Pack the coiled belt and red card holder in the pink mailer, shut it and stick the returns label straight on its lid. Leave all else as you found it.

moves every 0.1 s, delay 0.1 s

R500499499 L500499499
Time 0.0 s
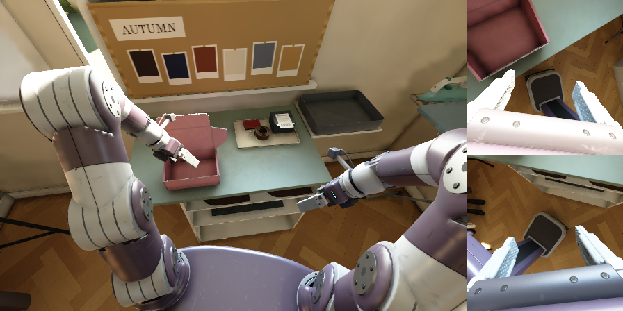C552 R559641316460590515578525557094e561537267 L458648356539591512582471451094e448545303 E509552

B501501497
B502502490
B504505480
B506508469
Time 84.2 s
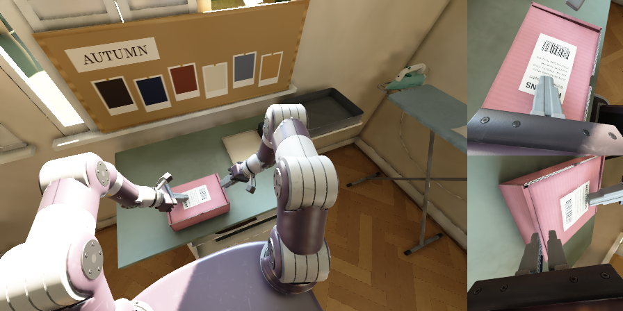C552 R491689359431573495431433473014e532583337 L452691344557574536553500415000e427584298 E478551

R506520506
R499517503 L503501501
R495512499 L506501502
R494507497 L510501503
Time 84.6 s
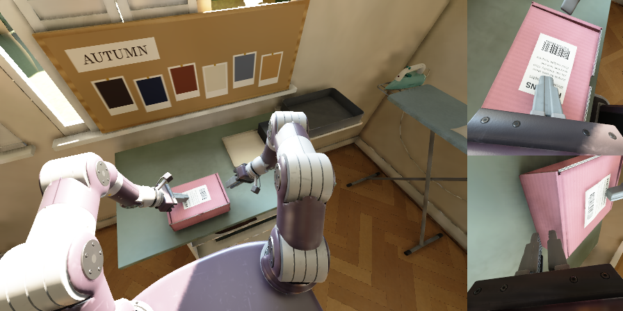C552 R495698363432573494431433473014e535592340 L453691344556574536553500415000e427584298 E478551

R495503497 L514501504
R496501497 L517501505
L519501507
L519501507
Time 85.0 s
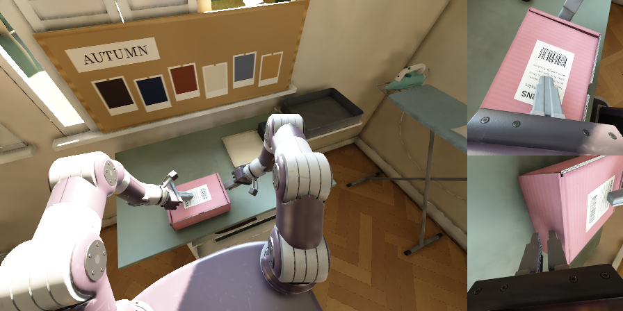C552 R493700362432573495431433473014e533593341 L458691346556575536553500415000e431584300 E478551

L520501508
L521501506
L521501507
L520501507
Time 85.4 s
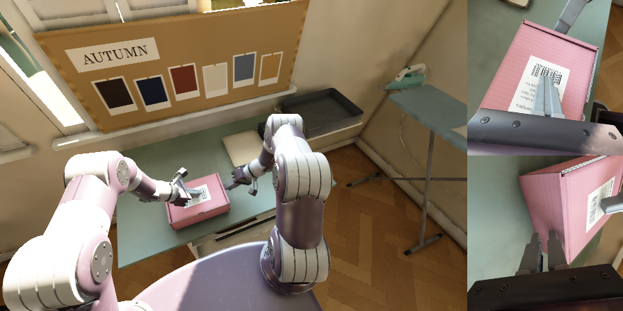C552 R493700362432573495431433473014e533593341 L466690349556575535553500415000e437584301 E478551

L518501506
L516501506
L512501505
L509500503
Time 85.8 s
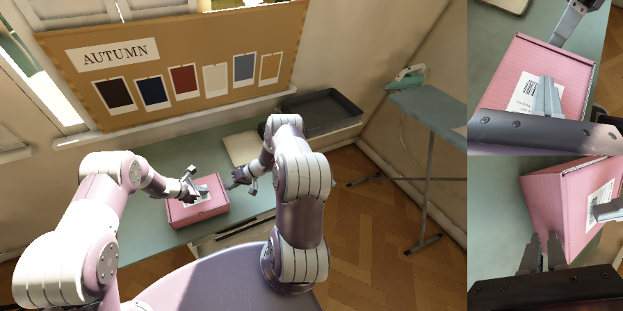C552 R493700362432573495431433473014e533593341 L473691352556575535553500415000e442585302 E478551

R500498500 L504498501
R503496501 L500494499
R506493502501501500500 L494488497
R509490502 L489484495
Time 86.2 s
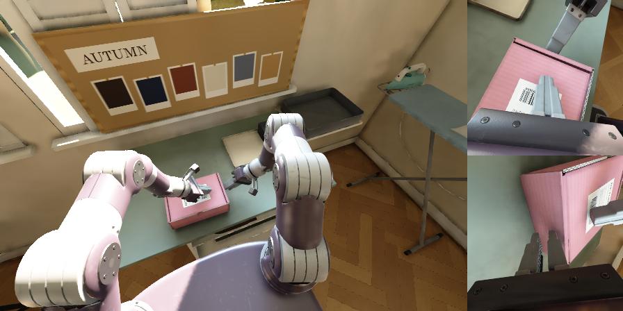C552 R493700362432573495431433473014e533593340 L475690353556575535553500415000e443585302 E478551

R513486503502501499500 L482481491
R515483505503501498540 L474478489
R516481506504502498540 L465477486
R516479506505503497540 L459478483500500500540
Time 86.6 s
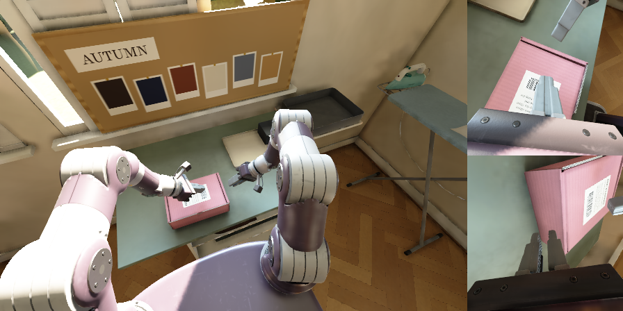C552 R498694364433574498430435472019e537588338 L467682349557574536553500415000e438577298 E478551

R517477506506503497500 L455478481500500500540
R517477506505503497500 L455478481500500500540
R515480505504502497500 L459480484499500500523
R513483504504502497500 L466483486
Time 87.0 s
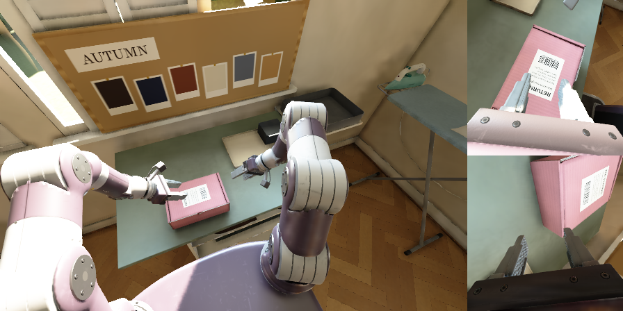C552 R506684367436576507426440471059e541578333 L449672342556574536554501416046e427569290 E478551

R510488504503502498500 L475488490
R506492502502501499500 L484493493500501500500
L492496496
R501498499
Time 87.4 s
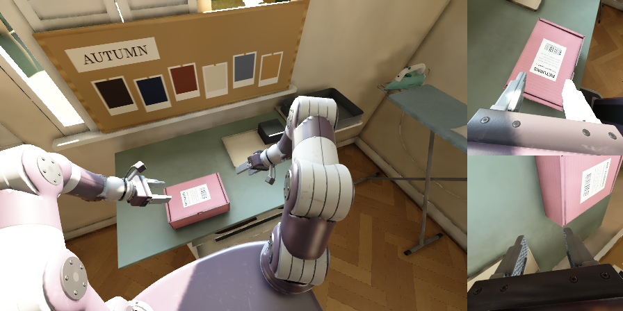C552 R511679369438578512423444470059e542573330 L438667338557574536553500415060e421565286 E478551

R500499499
hold
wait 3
R499499498
hold
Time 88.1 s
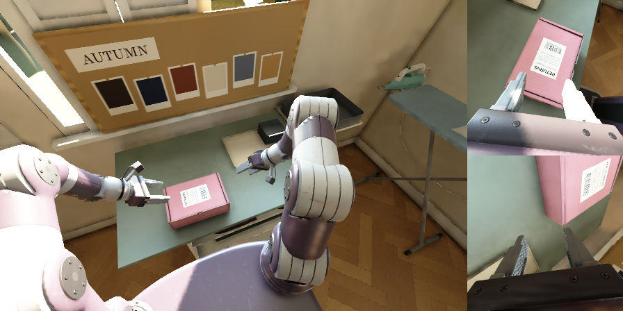C552 R511679369438578512423444470059e542573330 L437667337557574535553500415060e421565285 E478551

hold
hold
hold
hold
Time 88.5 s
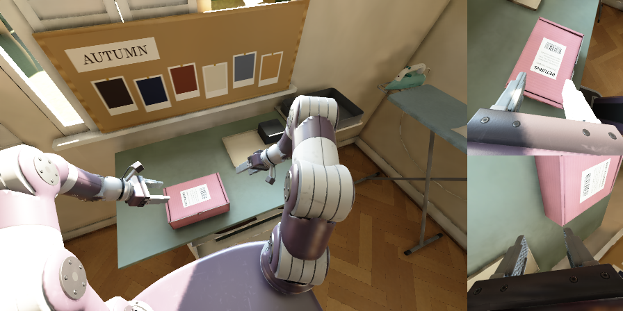C552 R511679369438578512423444470059e542573330 L437667337557574535553500415060e421565285 E478551

hold
hold
hold
hold
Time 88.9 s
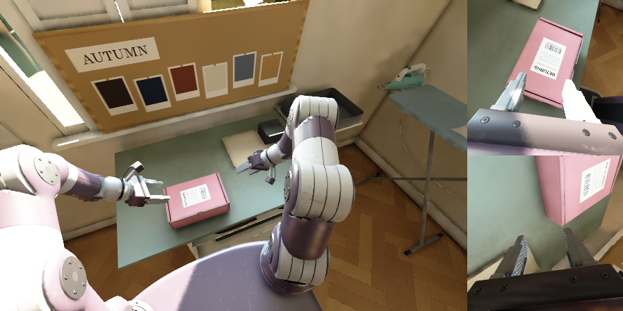C552 R511679369438578512423444470059e542573330 L437667337557574535553500415060e421565285 E478551

done
